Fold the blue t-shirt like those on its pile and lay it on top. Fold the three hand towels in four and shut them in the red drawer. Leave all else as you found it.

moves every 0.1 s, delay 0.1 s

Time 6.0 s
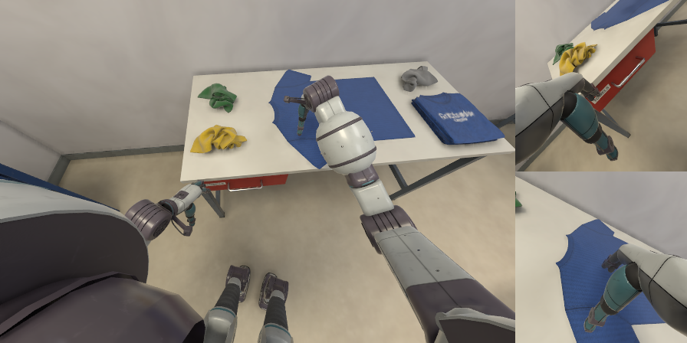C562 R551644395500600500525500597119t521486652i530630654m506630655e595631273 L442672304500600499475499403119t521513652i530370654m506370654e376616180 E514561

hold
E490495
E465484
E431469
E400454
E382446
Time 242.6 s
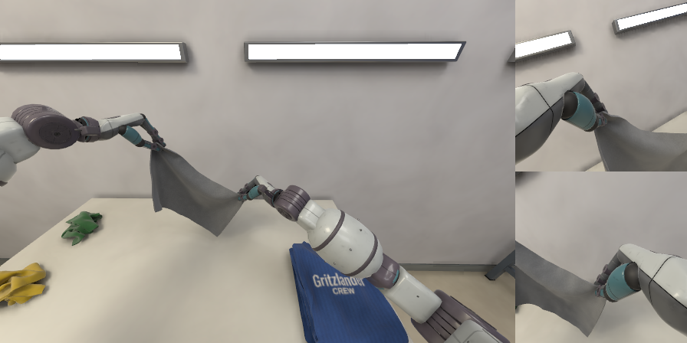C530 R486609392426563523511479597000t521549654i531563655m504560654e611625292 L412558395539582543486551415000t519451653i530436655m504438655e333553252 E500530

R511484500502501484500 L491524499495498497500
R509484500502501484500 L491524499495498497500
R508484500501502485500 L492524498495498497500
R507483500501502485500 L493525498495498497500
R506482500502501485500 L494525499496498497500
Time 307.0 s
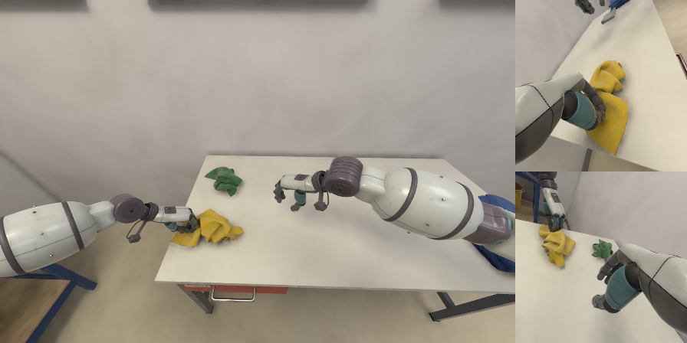C542 R528633352493600507427490567040t521528653i530588655m506589655e652584276 L426668345502600502413503450000t523446651i530422653m505431653e336575250 E500542

R477523493501493501500 L498481500500496499500m501487500
R477523493501493501500 L497481498500495499500
R477524493501493501500 L494482497500494499500
R477523494501494502500 L491482497501493499500m500499500
R478522493501494502500 L490483496501494499500
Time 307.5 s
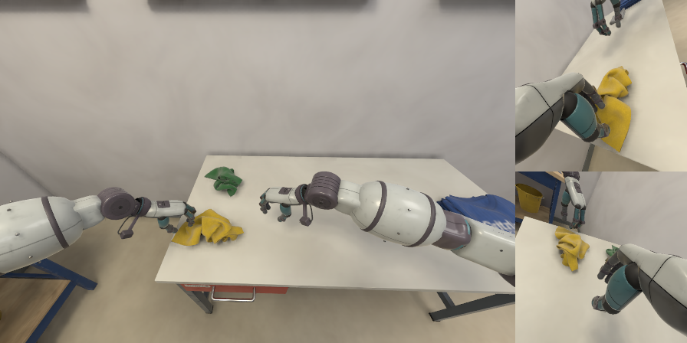C542 R515645349490599507419488557044t521526653i530590655m506590655e645593281 L424657344503600502418504443039t521472653i530413655m506412655e334569247 E500542

R482518494501495501500 L491487496500495499500
R487513496501496500500e492505506 L492491497500496499500
R493507498 L496496499
R498502500500499501500
R500501500
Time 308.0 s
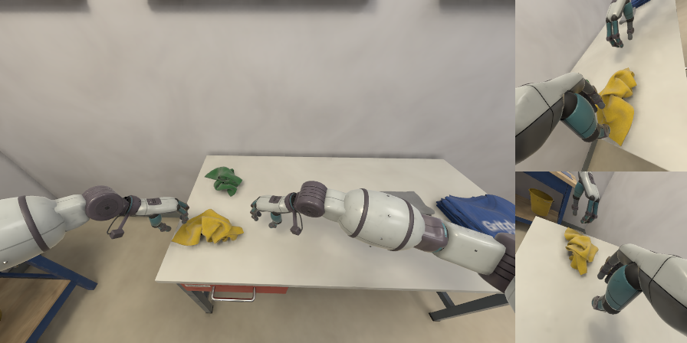C542 R507652347488599508415486551044t521526653i530590655m506590655e640598284 L420652343504600503423505437040t521472653i530413655m506412655e331563241 E500542

hold
L499500499t500501500i500498500m500499500
L496501497501502498500t500504500i500495500m500496500
L491503494503504495500t500508500i500492500m500492500
L486506492504505493500t500509500i500492500m500492500
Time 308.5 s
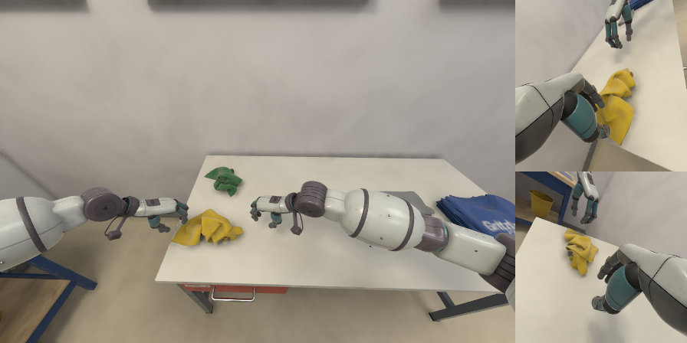C542 R507652347488599507415486551044t521526653i530590655m506590655e640598283 L419652342506600504421508439045t521474653i530409655m506409655e331563241 E500542

L483507491505506491500
L482509492505507490500
L483511494506508490500m500499500
L486512495506508490500
L488513495506508489500e501512495
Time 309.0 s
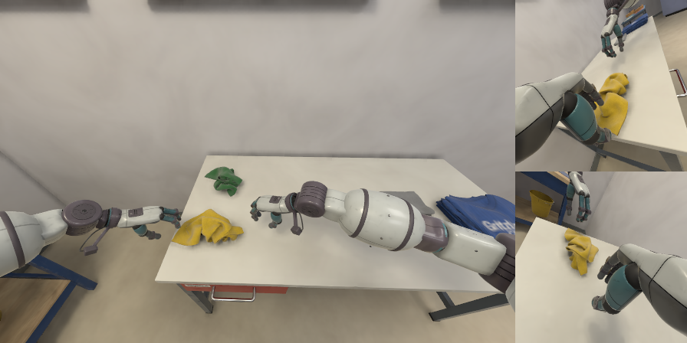C542 R508652347488599507415486551044t521526653i530590655m506590655e641598283 L411657339524596512417527451059t521482653i530403655m506402655e330559234 E500542

L490513496506508489500
L491515496506508489500
L493514499506508489500
L497515500505508489500
L499517501504508489500e510539504
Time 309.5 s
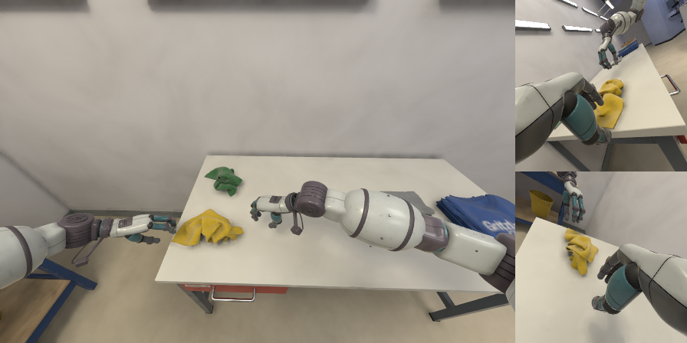C542 R508652347488599507415486551044t521526653i530590655m506590655e641598283 L407663337545587518419549467059t521482653i530403655m506402655e331567233 E500542

L499519503503508489500e513547503
L500521504503508489500e517551506
L502522506503508489500e521553509
L502519506502507491500e521546509
L503516504501505493500e518535508
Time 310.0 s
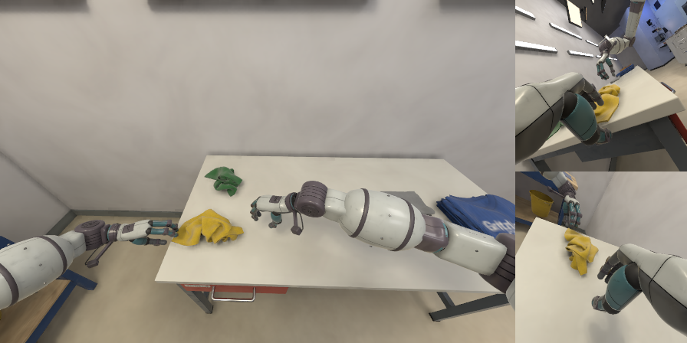C542 R508652347488599507415486551044t521526653i530590655m506590655e641598283 L408672339565574516428567483059t521482653i530403655m506402655e339591236 E500542

L503508503501503496500e511520506
hold
L500501500
hold
hold
L501503501
